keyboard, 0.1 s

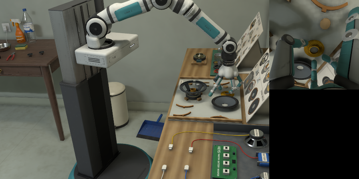R 414 830 1539, 0 100 0, 74 0 -67, 53, tips 0 -40 142, 112 -36 130, 19 26 133, -19 26 133, -113 -36 129. Base. Camera 863, -4 45 89, 100 9 0

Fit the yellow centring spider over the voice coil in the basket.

> f2 x8 thumb 0 2 0
